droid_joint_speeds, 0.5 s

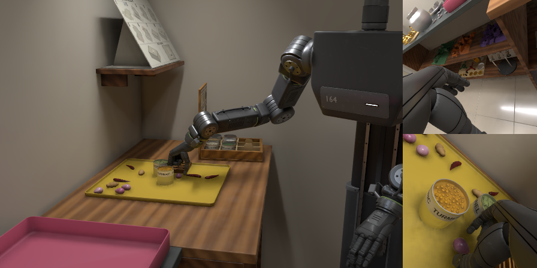R joints -40 35 34 111 16 -64 57, 268 -562 30, 0 0 -100, 48 -88 0, 22, tips 13 15 105, 13 64 106, 5 36 63, -8 34 56, -18 33 50. L joints -7 53 -58 135 -16 -67 68, 267 149 3, 0 0 -100, -98 18 0, 81, tips 13 10 103, 18 -89 104, 3 -90 105, -11 -90 102, -24 -88 86. Torso joints 832. Base. Camera 1141 583 521, -63 -74 -24, -76 65 0

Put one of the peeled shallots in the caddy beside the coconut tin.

[0.00, 0.00, -0.01, -0.02, -0.01, 0.02, 0.01, 0.77, 0.000, 0.008, 0.000, 0.000, -0.006, 0.000, 0.000, 0.000, 0.000, 0.000, 0.000, 0.000, 0.000, 0.000, 0.000, 0.00, 0.00, 0.00, 0.00, 0.00, 0.00, 0.00, 0.00, 0.000, 0.000, 0.000, 0.000, 0.000, 0.000, 0.000, 0.000, 0.000, 0.000, 0.000, 0.000, 0.000, 0.000, 0.000, 0.000, 0.000, 0.000, 0.000]
